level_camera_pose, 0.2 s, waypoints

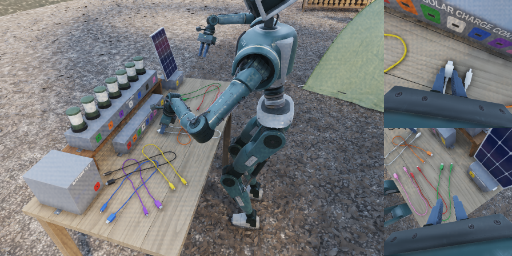R 38 586 1525, -32 88 -35, -74 0 68, 26. L -192 798 1036, -37 92 7, 18 0 98, 17. Base. Camera 813, -3 61 79, 100 5 0
R510647631468588465426500568026 L452700509463592507518500598017 B500500500

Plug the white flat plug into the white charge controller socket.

L452694509463592507518500598000
